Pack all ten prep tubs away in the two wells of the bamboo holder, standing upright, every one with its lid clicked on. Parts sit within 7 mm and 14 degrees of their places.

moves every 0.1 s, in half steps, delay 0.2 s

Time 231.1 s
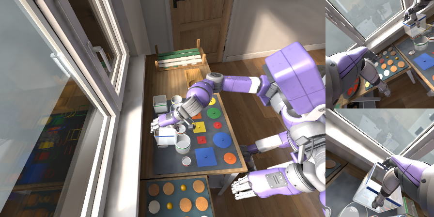C551 R483673359483599502402483507096t506484620i521617618m504607622r487607619e552654418 L555644281500600500600500505096t515512623i521394624m504394625r487393622e611642231

R536488621505532497500
R535490625505532497500
R535492625503532496500
R535494625503532496500e543486573
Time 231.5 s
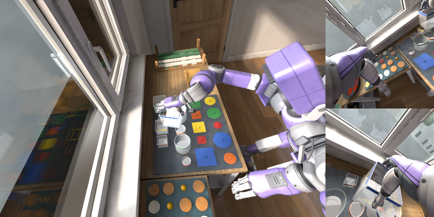C551 R489670382486599507405484526096t506484620i521617618m504607622r487607619e556654430 L555644281500600500600500505096t515512623i521394624m504394625r487393622e611642231

R537496625503532496500e549480572
R536498623505532497500e552478569
R536500623505532497500e556488561
R534504620503532496500
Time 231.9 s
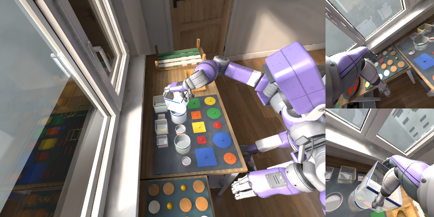C551 R498669411490599512414485550096t506484620i521617618m504607622r487607619e568650450 L555644281500600500600500505096t515512623i521394624m504394625r487393622e611642231

R536510621503532496500
R536514621502532498500
R535522618504530499500
R534526620504532499500
